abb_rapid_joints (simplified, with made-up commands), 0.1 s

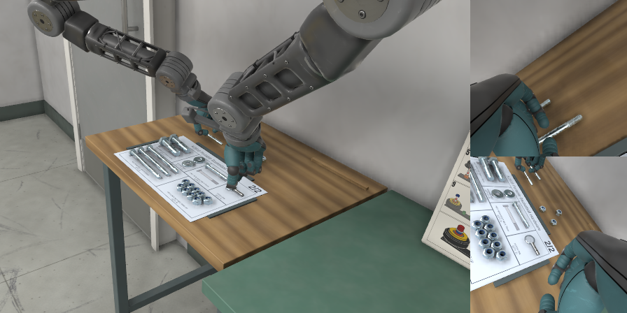R joints 50 80 -123 136 -17 -39 75, 194 -233 98, -8 -5 -99, 81 58 -10, 6, tips 17 32 107, 18 62 108, 6 43 74, -10 40 66. L joints 5 36 -58 105 -13 -62 73, 376 131 17, 0 0 -100, -100 -5 0, 6, tips 17 -32 107, 18 -62 108, 6 -43 74, -10 -40 66. Torso joints 501. Base. Camera -296 -847 568, 55 70 -46, 80 -59 5
T_ROB_R: MoveAbsJ [49.9,80.0,-123.4,136.3,-16.8,-38.9,74.5], v10, fine, tool0;
T_ROB_R: g_MoveTo 5.9;
T_ROB_R: Set_thumb [17.4,31.8,106.7];
T_ROB_R: Set_index [18.4,62.0,108.0];
T_ROB_R: Set_middle [6.1,43.4,73.7];
T_ROB_R: Set_ring [-9.9,40.2,65.6];
T_ROB_L: MoveAbsJ [4.8,36.0,-58.3,105.5,-13.2,-62.1,73.2], v10, fine, tool0;
T_ROB_L: g_MoveTo 5.7;
T_ROB_L: Set_thumb [17.5,-32.0,106.7];
T_ROB_L: Set_index [18.2,-62.0,107.8];
T_ROB_L: Set_middle [6.3,-43.3,74.2];
T_ROB_L: Set_ring [-9.9,-39.8,66.0];
Set_torso [500.5];
Set_base [0.0,0.0,0.0];

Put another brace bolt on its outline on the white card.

T_ROB_R: MoveAbsJ [49.9,79.9,-123.4,136.3,-16.8,-39.0,74.6], v10, fine, tool0;
T_ROB_R: Set_thumb [17.3,31.9,106.7];
T_ROB_R: Set_index [18.6,62.3,108.0];
T_ROB_R: Set_middle [6.5,43.3,74.2];
T_ROB_R: Set_ring [-9.9,40.8,65.4];
T_ROB_L: MoveAbsJ [5.6,34.1,-58.3,101.2,-13.6,-59.6,73.3], v200, fine, tool0;
T_ROB_L: g_MoveTo 6.1;
T_ROB_L: Set_thumb [18.1,-32.3,106.0];
T_ROB_L: Set_index [18.1,-62.2,107.3];
T_ROB_L: Set_middle [6.2,-43.2,74.3];
T_ROB_L: Set_ring [-9.9,-39.7,66.1];
Set_base [0.0,-0.1,0.0];
